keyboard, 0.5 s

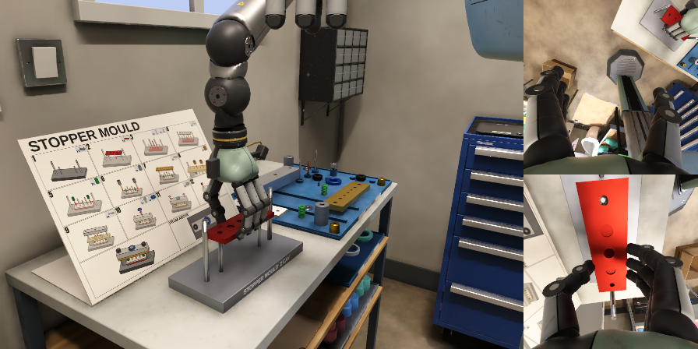R -48 312 672, 4 100 -2, 81 -4 -58, 44, tips 0 -32 144, 23 30 147, 0 30 147, -23 30 146. L 44 -28 396, 0 100 0, 15 0 99, 126, tips 0 76 145, 23 -74 147, 0 -74 147, -23 -74 147. Base. Camera 418, 0 31 95, 100 -1 0

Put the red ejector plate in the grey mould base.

R> f30 w2 x15
